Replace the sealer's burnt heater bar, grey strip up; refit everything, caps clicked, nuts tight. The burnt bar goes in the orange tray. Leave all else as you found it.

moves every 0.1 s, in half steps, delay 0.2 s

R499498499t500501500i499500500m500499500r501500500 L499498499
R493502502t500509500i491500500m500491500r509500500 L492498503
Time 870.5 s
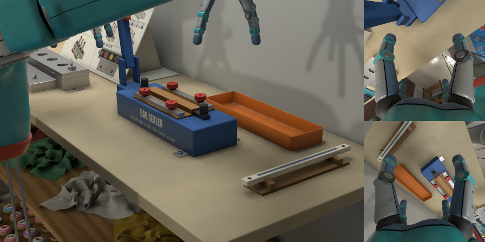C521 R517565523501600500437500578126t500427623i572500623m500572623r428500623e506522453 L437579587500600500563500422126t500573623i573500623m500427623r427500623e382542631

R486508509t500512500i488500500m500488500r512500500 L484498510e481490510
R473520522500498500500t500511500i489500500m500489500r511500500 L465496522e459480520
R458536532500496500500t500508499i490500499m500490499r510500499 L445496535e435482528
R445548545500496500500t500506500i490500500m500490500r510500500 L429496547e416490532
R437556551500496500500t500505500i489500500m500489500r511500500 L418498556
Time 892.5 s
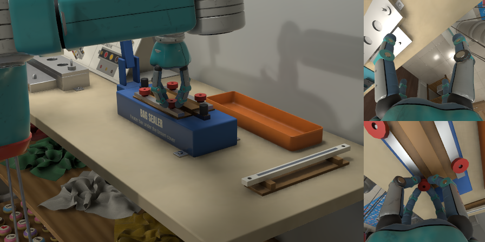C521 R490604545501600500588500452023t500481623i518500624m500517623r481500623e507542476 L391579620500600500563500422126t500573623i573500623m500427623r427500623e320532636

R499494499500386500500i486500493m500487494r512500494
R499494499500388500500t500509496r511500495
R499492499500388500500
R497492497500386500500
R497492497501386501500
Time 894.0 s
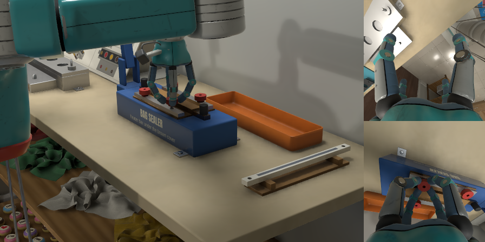C521 R490603545500600500489500599020t500482623i517500623m500516623r483500622e507543476 L390579620500600500563500422126t500573623i573500623m500427623r427500623e320532636

Rt500509496i486499493m501488494r511499495
R499496499500502500500t500507496i488499494m501490495r509499496
R499486499500506500500t500506497i491499496m501492496r507499497
R501476496500516500500i491499496m501492497r507499497
R506470484500552500500i491499496m501492497r507499497
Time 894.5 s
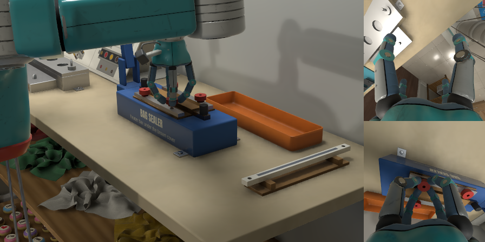C521 R490603545500600500491500600020t500482622i517500623m500516623r483500622e507543476 L390579620500600500563500422126t500573623i573500623m500427623r427500623e320532636

R512472471500588500500i491499496m501492497r507499497
R521482452499608499500i491499496m501491496r508499497
R527490436499614499500t500507497i489499495m501490495r509499496
R531496429500616500500t500508497i488499495m501489495r510499496e507484426
R532496427500618500500t500509496i487499493m501488494r512499494
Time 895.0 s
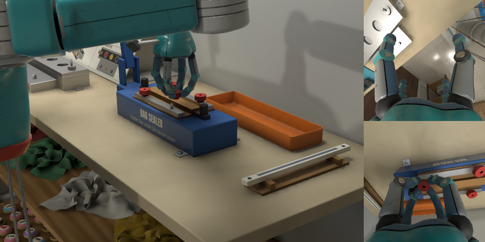C521 R493598538500600500553500585021t500482623i517500623m500516623r482500623e509539466 L390579620500600500563500422126t500573623i573500623m500427623r427500623e320532636

R531498429499616501500i487499493m501488494r512499494
R531500431499614501500i487498493m501488494r511498494
R530504436500616500500i487498494m501488495r511498495
R525512442499616499500i487498494m501488495r511498495
R521520449499616499500i487498494m501488495r511498495e492496455
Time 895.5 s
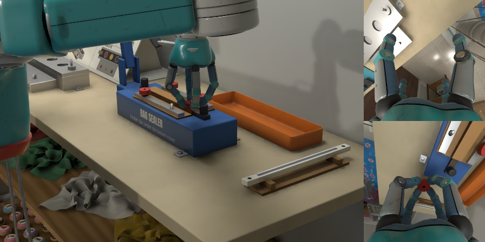C521 R502598519500600500600500493020t500482623i516500623m500516623r483500622e509536446 L390579620500600500563500422126t500573623i573500623m500427623r427500623e320532636

R519530458500616500500i487498494m501488494r511498495e492498464
R514542469500616500500i487498494m501488494r511498495
R509554481500614500500i487498494m501488494r511498495
R504562490500612500500i487498494m501488494r511498495
R500564497500600500500i487498494m501488495r511498495
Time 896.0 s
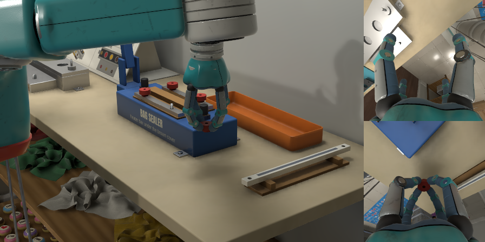C521 R507607508500600500542500409020t500482623i517500623m500516623r483500622e507538437 L390579620500600500563500422126t500573623i573500623m500427623r427500623e320532636

R499556499500568500500i487498494m501488495r511498495
R500540500500532500500i487498494m501488495r511498495
R499526501t500508496i489498494m501490495r509498496
R499518499t500507497i490498495m501493496r507498497
Ri490498495m501493496r507498497
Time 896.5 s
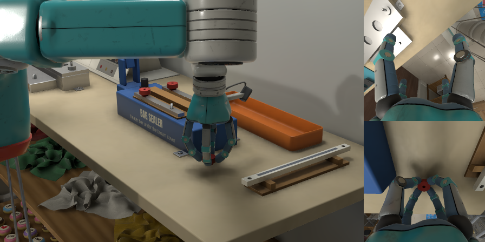C521 R507621507500600500481500402020t500482623i517500623m500516623r483500622e508545439 L390579620500600500563500422126t500573623i573500623m500427623r427500623e320532636

R499500499i490498496m501492497r507498497
Ri491498496m501492497r507498497
Ri491498496m501492497r507498497
Rt500505498i493498497m501494498r505498498
R500496500t500502499i497499499m500498499r502499499
Rt500499500i501500500m500501500r499500500
R500494500t500498500i502500500m500502500r498500500
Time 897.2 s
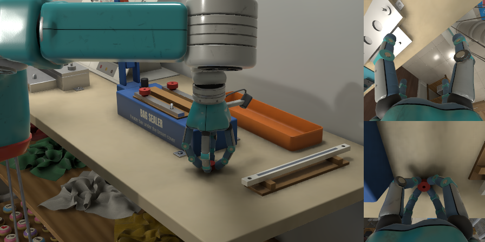C521 R507623507500600500481500402021t500482623i517500623m500517623r482500622e508546439 L390579620500600500563500422126t500573623i573500623m500427623r427500623e320532636

R499490499t500497500i503500500m500503500r497500500
R499480499t500496500i504500500m500504500r496500500
R499468499500506500500t500495500i506500500m500506500r495500500
R499448501500534500500e497470497 Le500500500
R500430506500566500500m500504500
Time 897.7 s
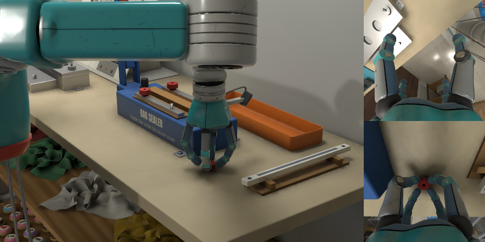C521 R507620507500600500481500402029t500478623i521500623m500520623r479500622e508544438 L390579620500600500563500422126t500573623i573500623m500427623r427500623e320532636

R498420517499592499500i502500500
R496422529499608499500t500498500i503500500m500503500r497500501
R495436549500614500500m500503500
R494450567500616500500t500498500e507480562
R495468584499614501500
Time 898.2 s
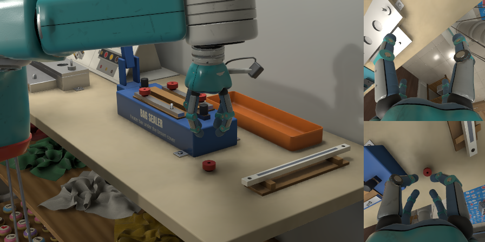C521 R507602512501600500419501441038t500474623i526500623m500525623r475500623e508536442 L390579620500600500563500422126t500573623i573500623m500427623r427500623e320532636

R495484597499614501500
R492494605500614500500
R491498607500612500500
R492498603500608500500
R493500593499598499500
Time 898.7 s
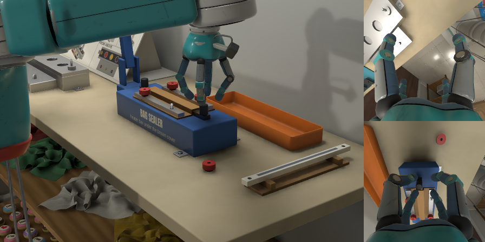C521 R506597540500600500413500550041t500473623i527500623m500527623r473500623e508536468 L390579620500600500563500422126t500573623i573500623m500427623r427500623e320532636

R494504567500578497500
R495510541501556499500
R498520517501532499500
R499528504500516500500
R500526500
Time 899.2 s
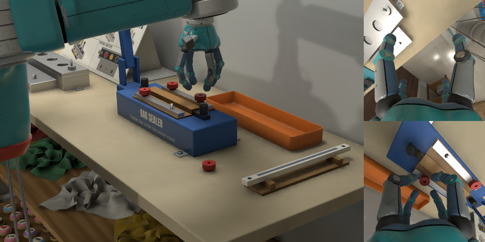C521 R505599556500600500458500591041t500473623i527500623m500527623r473500623e504538484 L390579620500600500563500422126t500573623i573500623m500427623r427500623e320532636

R500520497t500502500i498500500m500497500r502500500
R499512499t500503499i495500498m500494498r506500498
Rt500502500i498500500m500498500r502500500
Rt500502500i496500499m500496499r505500499
Rt500500501i501500501m500501501r499500501
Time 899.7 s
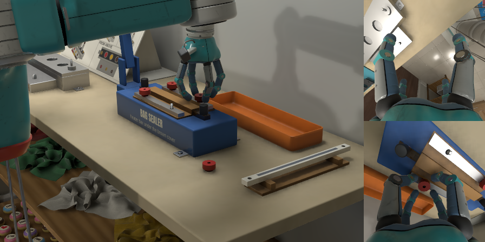C521 R505605556500600499462501592035t500475622i524500622m500524622r476500623e504540485 L390579620500600500563500422126t500573623i573500623m500427623r427500623e320532636

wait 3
Rr499500500
hold
hold
R500496497501498499500t500506500i495500500m500495500r506500500
hold
R500496497500498500500i495500500m500495500
Rt500506500i495500500m500494500r506500500
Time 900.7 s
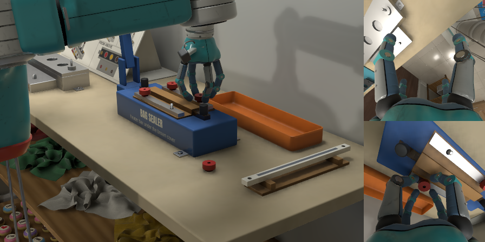C521 R505605556501600500461500592029t500479623i522500623m500522623r479500624e504540484 L390579620500600500563500422126t500573623i573500623m500427623r427500623e320532636

R499496499500496500500t500505500i495500500m500495500r506500500
R499498499500488500500t500505500i495500500m500497500r506500500
R499498499500450500500t500502499i498500499m500497499r503500499
R499498499500406500500t500509495i488500494m500486493r513500493
R499498499500386500500t500516491i478500487m500476486r523500486
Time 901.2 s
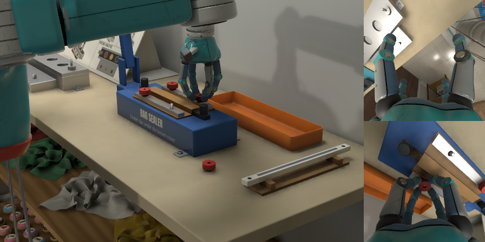C521 R505605556501600500446501584022t500483624i518500624m500519624r482500625e504540484 L390579620500600500563500422126t500573623i573500623m500427623r427500623e320532636

R499498499503380500500t500520488i473500483m500471481r529500481
R499496499503380500500t500519489r528500482
R499496499501380499500i475500484m500473483
R499496499501380499500
R497496497500380500500t500516491i478500487m500476486r524500485e500498500
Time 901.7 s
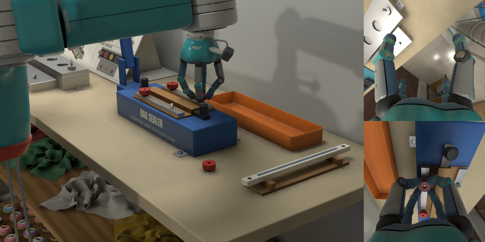C521 R505605556501600501400501493019t500485623i516500622m500517623r484500623e505542484 L391579620500600500563500422126t500573623i573500623m500427623r427500623e320532636

R497496497500380500500t500513493i482500491m500480490r520500489
R497496497501380499500t500515492i480500489m500478488r523500487
R498496496501380499500t500517490i477500486m500475485r525500484 L497498497
R498496496501380499500t500519489i475500484m500473483r527500482
R500496497500382500500
